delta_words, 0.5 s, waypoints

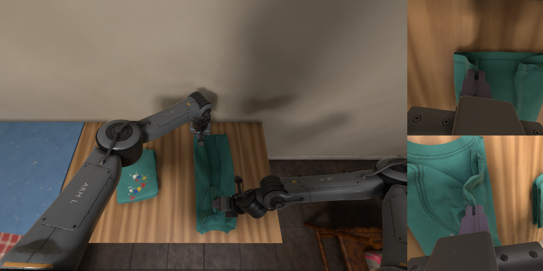R 54 733 8, -51 86 0, -86 -51 -1, 3. L -15 759 337, 0 100 3, 99 1 -13, 4. Base. Head 0 66. Camera 816, 0 91 41, 100 0 0

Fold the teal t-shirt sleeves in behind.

R left 38 up 26 away 1 tipright 9 close 2 L left 22 up 6 away 6 ccw 4 tipright 1 close 4 B500500500
